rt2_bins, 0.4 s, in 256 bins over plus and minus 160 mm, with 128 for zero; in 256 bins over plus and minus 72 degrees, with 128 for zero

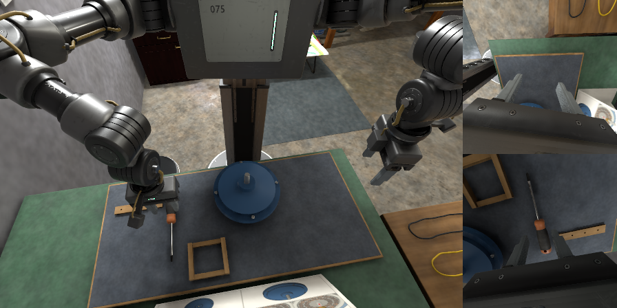R 505 -201 96, 1 1 -100, 19 -98 0, 46. L 425 314 196, 0 0 -100, 100 -5 0, 69. Base. Camera 736 9 672, -58 -6 -81, -5 100 -4

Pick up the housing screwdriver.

0 128 127 123 128 128 128 149 128 128 128 128 128 128 94 128 128 128
